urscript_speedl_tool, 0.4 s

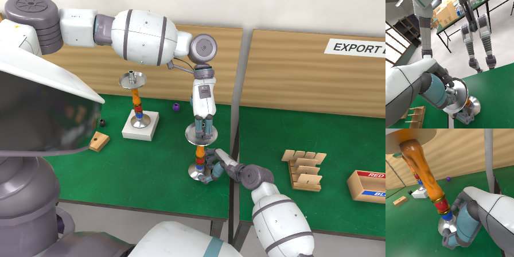R 39 844 579, -77 64 3, 3 -1 100, 37, tips 23 18 143, 22 98 144, 9 54 93. L 34 614 580, 2 100 1, -17 -1 99, 20, tips 22 -37 153, 34 -77 154, 8 -79 155. Base. Camera 865, 1 73 69, 100 -1 0

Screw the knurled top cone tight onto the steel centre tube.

speedl(in_tool([0.000, 0.000, 0.000, 0.00, 0.00, 0.00]), a=5) # right
rq_move(182) # right
set_thumb([0.000, 0.000, 0.000]) # right
set_index([0.000, 0.000, 0.000]) # right
set_middle([0.000, 0.000, 0.000]) # right
speedl(in_tool([-0.002, 0.002, -0.001, -0.01, 0.00, 1.98]), a=5) # left
rq_move(243) # left
set_thumb([0.000, 0.000, 0.000]) # left
set_index([0.000, 0.000, 0.000]) # left
set_middle([0.000, 0.000, 0.000]) # left
set_base([0.000, 0.000, 0.000])
